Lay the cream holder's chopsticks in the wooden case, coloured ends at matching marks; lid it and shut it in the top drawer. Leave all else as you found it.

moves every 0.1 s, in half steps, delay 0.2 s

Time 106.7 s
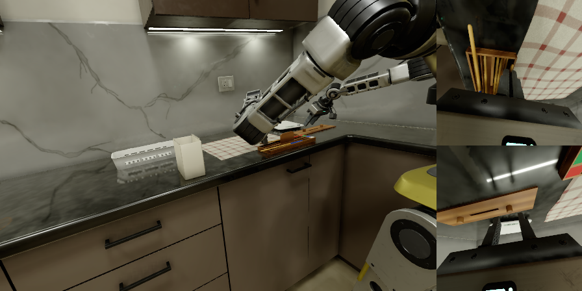C516 R614558518471576558410499456037e680500437 L545564469520594528455483588004e519525384

hold
hold
hold
L498466489
L494438470503502499503
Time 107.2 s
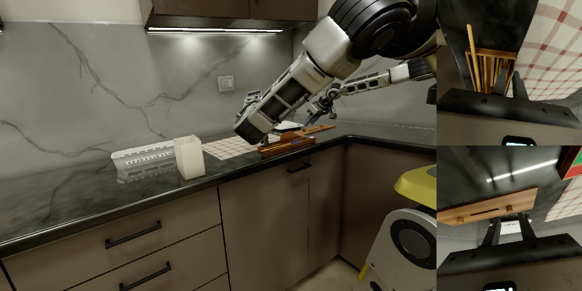C516 R614558518471576558410499456037e680500437 L545564469519594528456483588015e519525384

L484452434504502498500e451498444
L476486402503500495500e441506411
L477506408502500494500
L483514431499500494500
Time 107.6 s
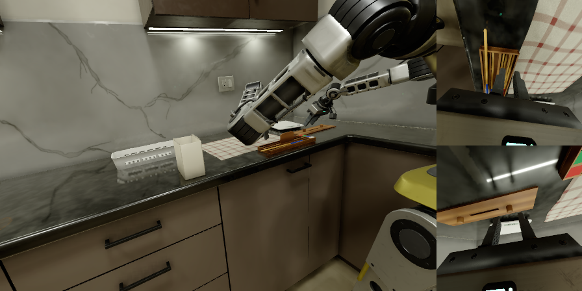C516 R615558518471576558410499456037e680500437 L543555461520593529456482588018e513524378

L491512463
L496506488
hold
hold
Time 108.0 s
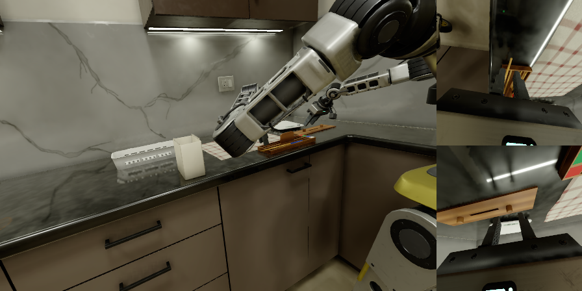C516 R614558518471576558410499456037e680500437 L539557446523593530455482588018e506525363

L506516506
L509534511500500500497
L508538513
L507532512
